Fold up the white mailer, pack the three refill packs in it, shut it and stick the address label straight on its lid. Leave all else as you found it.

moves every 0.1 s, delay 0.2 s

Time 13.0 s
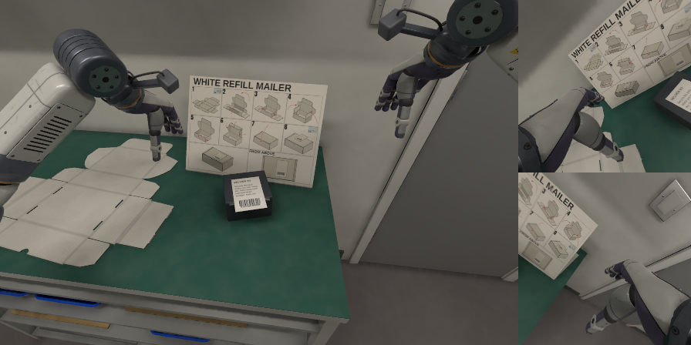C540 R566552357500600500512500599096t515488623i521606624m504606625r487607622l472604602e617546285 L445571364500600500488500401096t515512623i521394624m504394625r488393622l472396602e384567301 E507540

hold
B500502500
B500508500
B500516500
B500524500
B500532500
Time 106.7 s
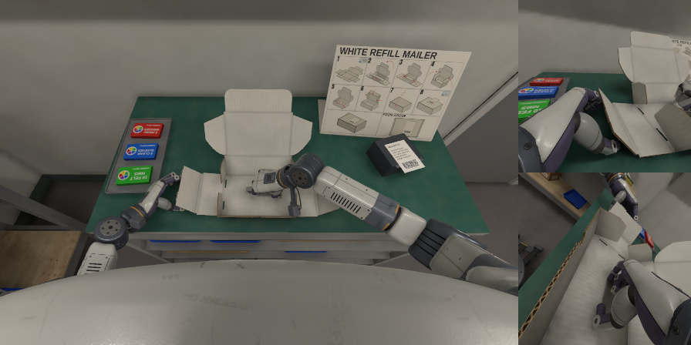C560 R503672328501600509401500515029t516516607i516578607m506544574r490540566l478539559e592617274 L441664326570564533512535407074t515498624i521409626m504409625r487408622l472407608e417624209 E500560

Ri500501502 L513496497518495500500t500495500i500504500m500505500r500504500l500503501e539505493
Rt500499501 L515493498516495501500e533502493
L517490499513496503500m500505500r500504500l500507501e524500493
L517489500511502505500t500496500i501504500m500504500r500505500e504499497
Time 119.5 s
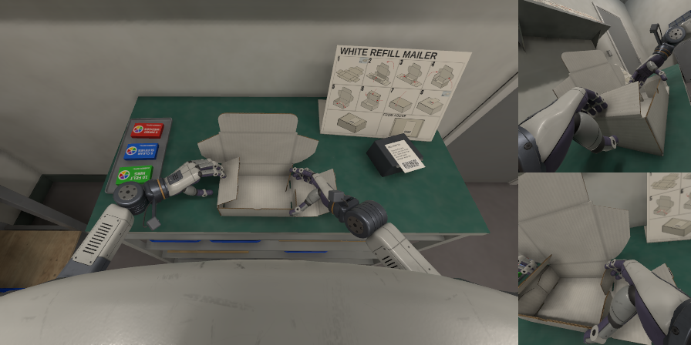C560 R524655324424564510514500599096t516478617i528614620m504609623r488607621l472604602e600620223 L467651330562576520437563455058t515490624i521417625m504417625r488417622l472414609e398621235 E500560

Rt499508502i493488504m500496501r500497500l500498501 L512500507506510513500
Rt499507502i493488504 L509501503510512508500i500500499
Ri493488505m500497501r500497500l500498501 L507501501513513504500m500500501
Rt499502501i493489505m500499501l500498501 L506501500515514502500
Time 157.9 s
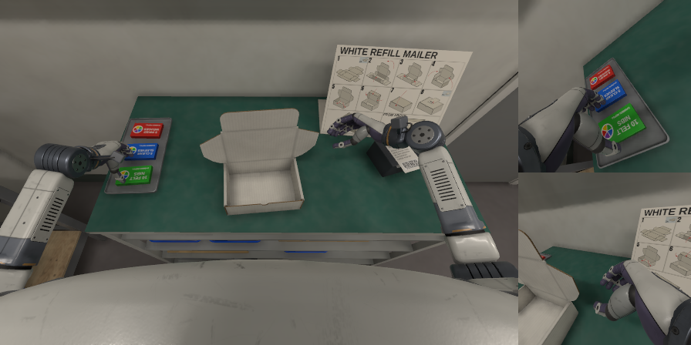C560 R556634357429570497486490598034t515523625i521571625m504571625r487572622l473574609e604616255 L392653345500600500508500400082t515502624i521405625m504405625r487404622l472404606e384611239 E500560

L501528499
L500525499
L500520500
L500515500
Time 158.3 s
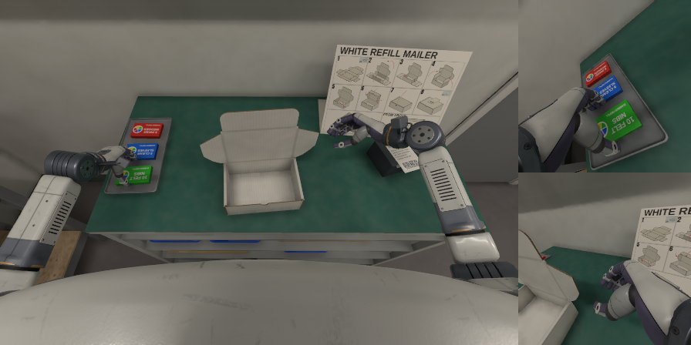C560 R556634357429570497486490598034t515523625i521571625m504571625r487572622l473574609e604616255 L392662345500600500508500400082t515502624i521405625m504405625r487404622l472404606e387613238 E500560

L500508500
hold
L500502499
Lt500494500i500507500m500506500r500505500l500505502
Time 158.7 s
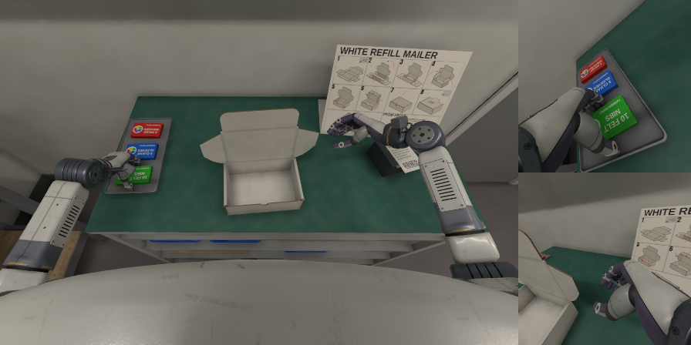C560 R556633357429570497486490598034t515523625i521571625m504571625r487572622l473574609e604616255 L392667345500600500508500400082t515502624i521405625m504405625r487404622l472404606e388614238 E500560

Lt500488500i500513500m500512500r500511500l500511503
Li500513500m500513500r500511500
Lt500489500i500506500m500511500r500510500l500507501
Lt500501500i500501500m500505500r500504500l500504500
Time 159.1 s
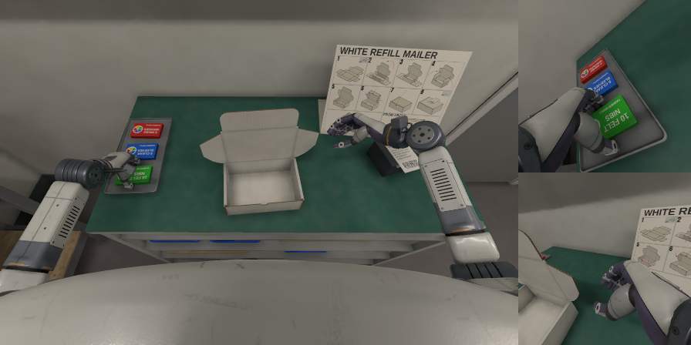C560 R556634357429570497486490598034t515523625i521571625m504571625r487572622l473574609e604616255 L392667345500600500508500400068t515496624i521414625m504411625r487411622l472411609e388614238 E500560

Lt500497500i500502500m500500501r500506500l500504500
Lt500488500i500507500m500502500r500501499
Lt501478499i500511500m500503500r500501499l500502500
L501500500t501476498i500511499m500504499r501502499
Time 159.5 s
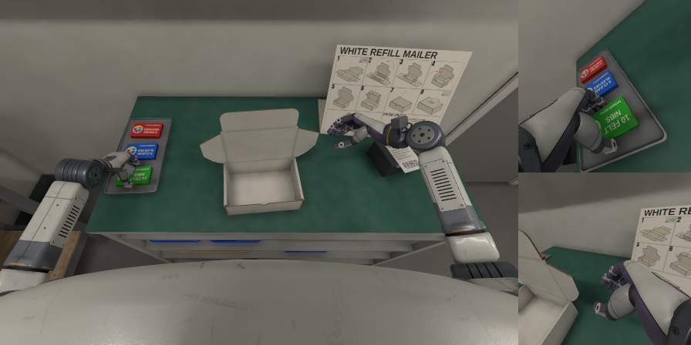C560 R556634357429570497486490598034t515523625i521571625m504571625r487572622l473574609e604616255 L392667345500600500508500400064t515495624i521417625m504416625r487417622l472418609e388614238 E500560

L502491499t501476498i500513499m500506500l500502500
L505480498m500507499
L514474494r500503500
L526477489
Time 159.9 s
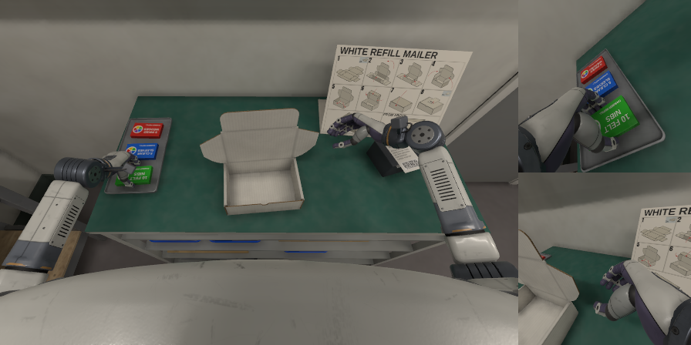C560 R556634357429570497486490599034t515523625i521571625m504571625r487572622l473574609e604616255 L393663344500600500508500400060t515492625i521417625m504417625r488416621l472420609e387614238 E500560

L538482483
R500500500 L546486480
L551487478
L551486478
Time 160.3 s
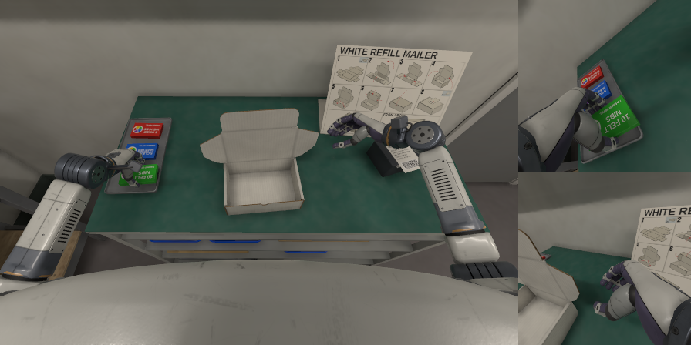C560 R556633357429570497486490598034t515523625i521571625m504571625r487572622l473574609e604616255 L407655338500600500508500400060t515492625i521417625m504417625r487417621l472420609e390616233 E500560

L551486477
L550487478
L551488479
L551488482
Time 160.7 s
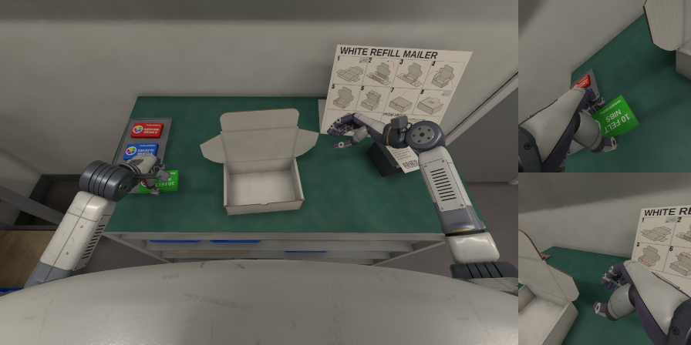C560 R556633357429570497486490598034t515523625i521571625m504571625r487572622l473574609e604616255 L425650330500600500509500400060t515492625i521417625m504417625r487417621l472420609e396619230 E500560

L552490485
L553491489
L554494494
L554495498t499478497
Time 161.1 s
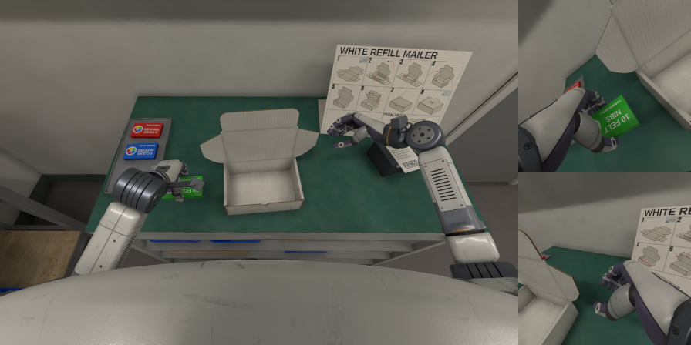C560 R556633357429570497486490598034t515523625i521571625m504571625r487572622l473574609e604616255 L449645322500600500509500400060t515492625i521417625m504417625r487417621l472420609e410627232 E500560

L556497502
L556498504e535509527
L556500506e521503538
L553501508e517500540
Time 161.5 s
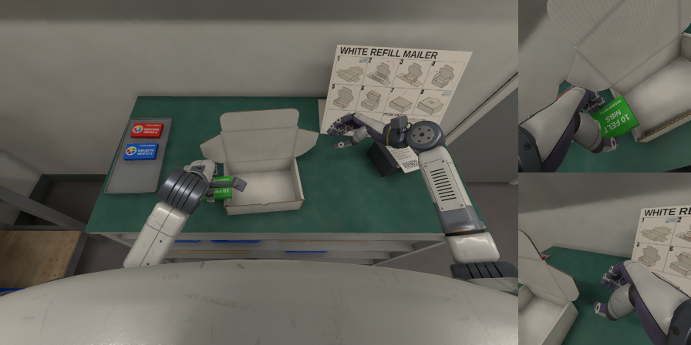C560 R556633357429570497486490598034t515523625i521571625m504571625r487572622l473574609e604616255 L471644322500600500509500400060t515492624i521417625m504417625r487416621l472420609e426632240 E500560

L548502510e525500532
L544502510e533500522
L541502510e533499517
L537502510
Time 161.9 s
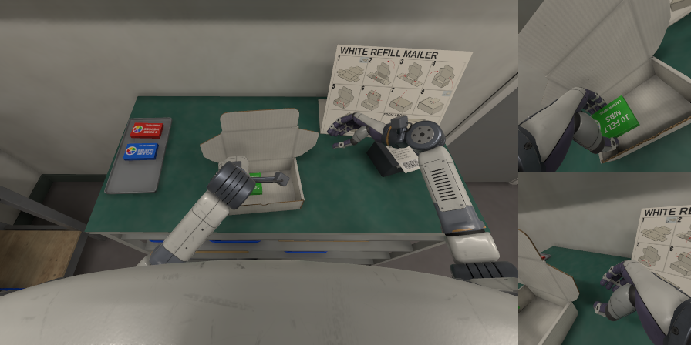C560 R556633357429570497486490599034t515523625i521571625m504571625r487572622l473574609e604616255 L491644326500600500509500400060t514492624i521417625m504417625r487416621l472420609e436632253 E500560

L523502507
Lt501478498
hold
L499500500
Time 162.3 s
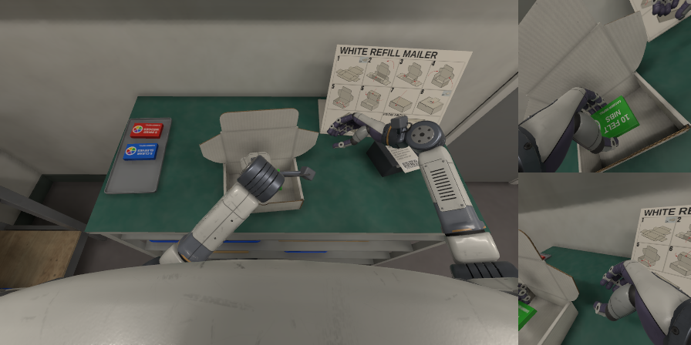C560 R556633357429570497486490599034t515523625i521571625m504571625r487572622l473574609e604616255 L501645329500600500508500400060t514492624i521417625m504417625r487416621l472420609e444632257 E500560

hold
L500510501
L500527501500499500500
L499541501e486501493
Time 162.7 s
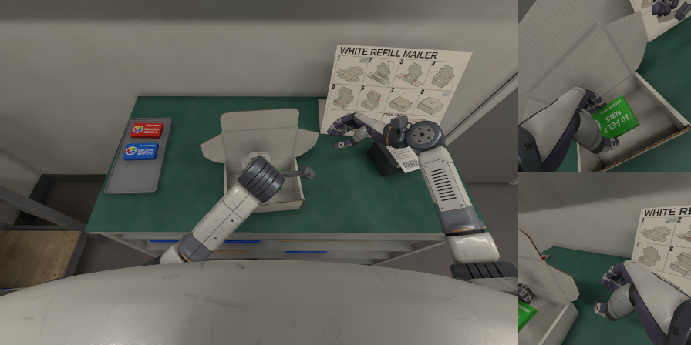C560 R556633357429570497486490598034t515523625i521571625m504571625r487572622l473574609e604616255 L501646329500600500508500400060t515492624i521417625m504417625r487416621l472420609e444632257 E500560

L499544500e480499500
L499536501e484499502
L500527501e492500499
L501517500
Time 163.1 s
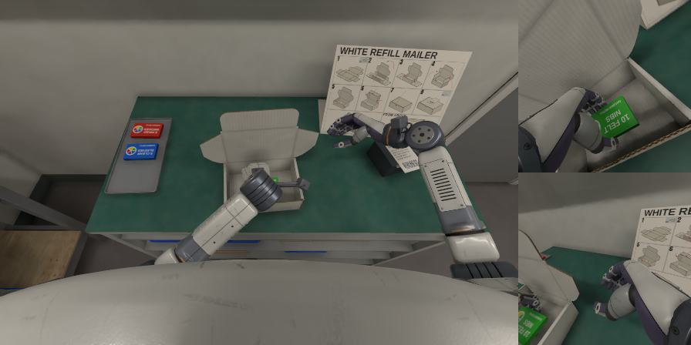C560 R556634357429570497486490598034t515523625i521571625m504571625r487572622l473574609e604616255 L501663329500600500509500400060t515492624i521417625m504417625r487416621l472420609e438632255 E500560

L500508500
Lt501489500i499507500m500503500r500501500
Lt500499500i500500501m500500501r500501500
Lt500502500i500498500m500498500r500498500l500498500
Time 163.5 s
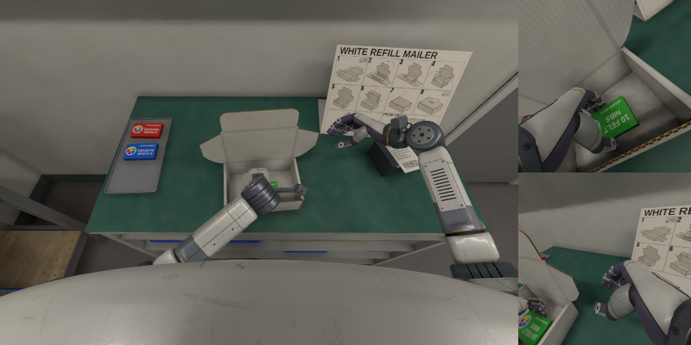C560 R556633358429570497486490598034t515523625i521571625m504571625r487572622l473574609e604616255 L501667330500600500509500400061t515493624i521417626m504417625r487416621l472420609e437632255 E500560

L500501500t500504500i500496500m500495500r500495500l500496500
Lt500507500i500491500m500491500r500490500l500488499
Li500490500m500490500r500492500
Lt500502500i500490499m500491500l501493499
Li500497499r500499500l500497499
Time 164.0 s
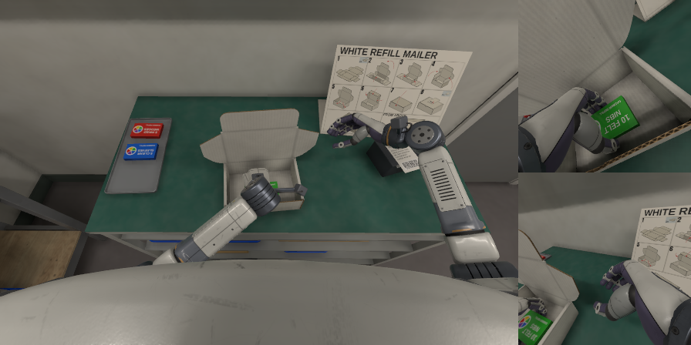C560 R556633358429570497486490598034t515523625i521571625m504571625r487572622l473574609e604616255 L501667330500600500509500400072t515499624i521411626m504411625r487409622l472412609e437632255 E500560

L499492500t500501500i500498500m500492500r500497500l500495498
L498477500
L495462498m500498500
L490454496i500501500m500503500
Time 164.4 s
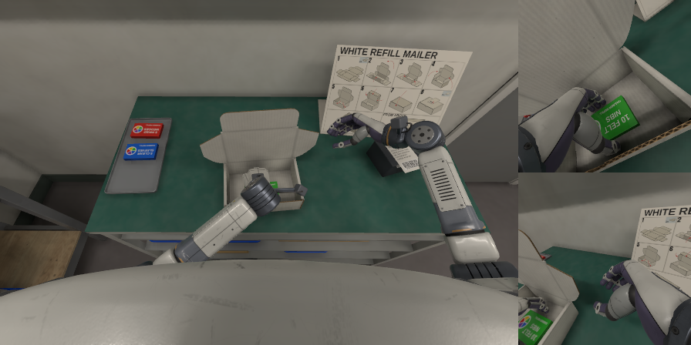C560 R556634357429570497486490598034t515523625i521571625m504571625r487572622l473574609e604616255 L501665329500600500509500400082t515500624i521405625m504402625r487406622l472405607e437632255 E500560

L479457492m500504500
L467466489500502500500e475498499
L457479486e462497492
L449486485500502500500
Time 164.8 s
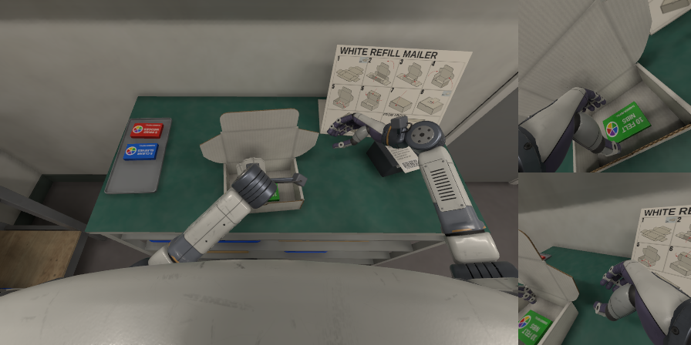C560 R556634357429570497486490598034t515523625i521571625m504571625r487572622l473574609e604616255 L496649328500600500509500400082t515502624i521405626m504403625r487404622l472403606e436632256 E500560

L445492486499502500500
L444495488
L444498493500499501500
L445501497500498501500
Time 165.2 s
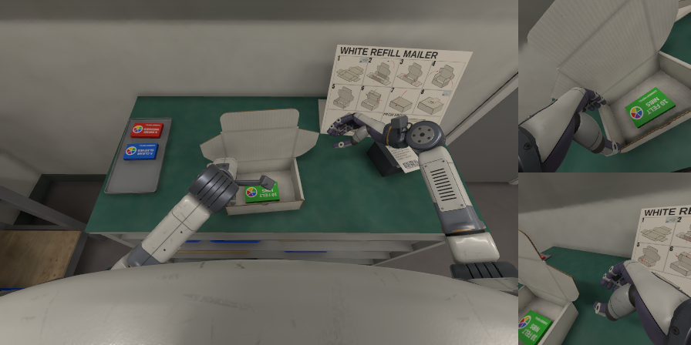C560 R556633357429570497486490598034t515523625i521571625m504571625r487572622l473574609e604616255 L474642321501600500506500400082t515502624i521405626m504404625r487404622l472403606e414628248 E500560

L446503504500498500500e455478482
L447504511
L450505519500499500500
L452507527
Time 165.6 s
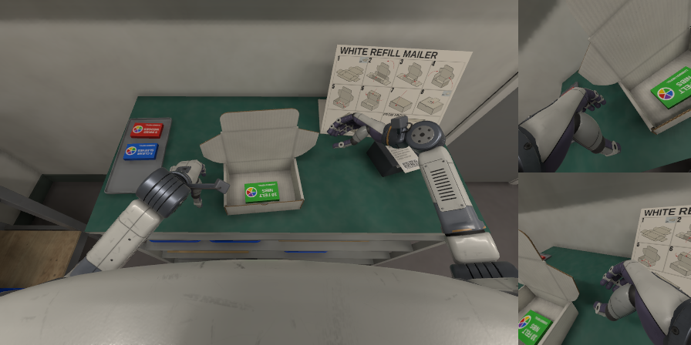C560 R556633357429570497486490598034t515523625i521571625m504571625r487572622l473574609e604616255 L455642321500600500507500400082t515502624i521405626m504404625r487404622l472403606e400623241 E500560

L455508533
L457508536500501500500
L457508538
L457508538501501500500
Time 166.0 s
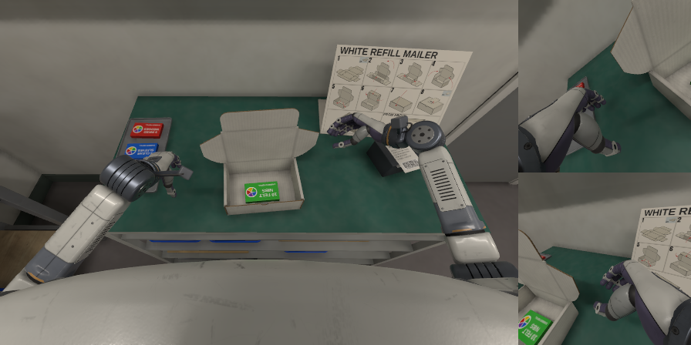C560 R556633357429570497486490598034t515523625i521571625m504571625r487572622l473574609e604616255 L435645331500600500508500400082t515502624i521405626m504404625r487404622l472403606e388614241 E500560

L456507538501501500500
L456508538
L457508538500501501500
L458508537500502501500
